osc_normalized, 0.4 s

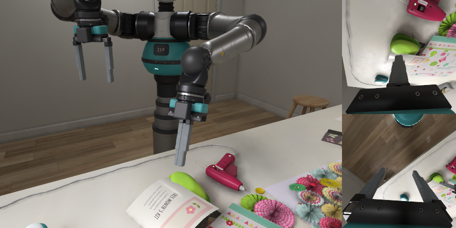R 458 -63 243, 0 0 -100, 0 100 0, 80. L 580 220 92, 34 -6 -94, 19 98 0, 0. Camera 1052 348 401, -89 -28 -37, -30 95 -1

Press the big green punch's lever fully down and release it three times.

[0.000, 0.000, 0.000, 0.000, 0.000, 0.000, -1.00, 0.008, 0.007, -0.142, 0.000, 0.000, 0.000, 1.00]
